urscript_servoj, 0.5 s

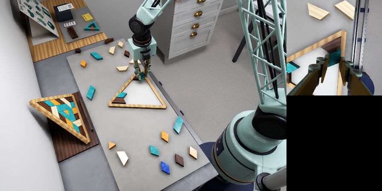R joints 16 28 119 -1 33 34, 645 -182 87, 1 -1 -100, -76 -65 0, 32. Torso joints 72. Base. Camera 401 526 926, 19 -55 -81, -95 -31 -1
servoj([0.2816, 0.4852, 2.0764, -0.0195, 0.5702, 0.5983])
rq_move(208)
set_torso([0.072])
set_base([0.000, 0.000, 0.0000])

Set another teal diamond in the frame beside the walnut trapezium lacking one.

servoj([0.2827, 0.4957, 2.0813, -0.0148, 0.5655, 0.5190])
rq_move(223)
set_base([0.000, 0.000, -0.0005])
